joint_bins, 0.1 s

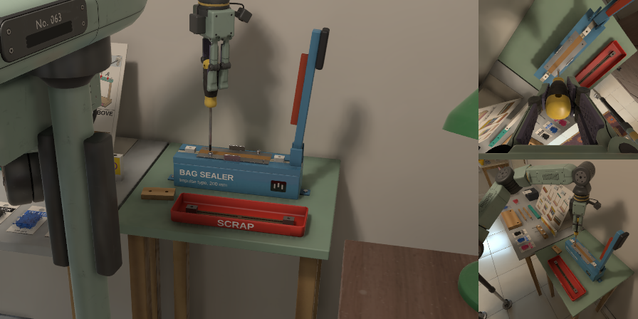R joints -42 115 81 89 65 99 -10, 738 -61 251, 0 0 -100, -65 -76 0, 30. Torso joints 612. Base. Camera -449 -498 642, 87 27 -41, 31 -95 3

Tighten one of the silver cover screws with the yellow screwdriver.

128 129 128 128 127 128 85 2 127 128 128 128
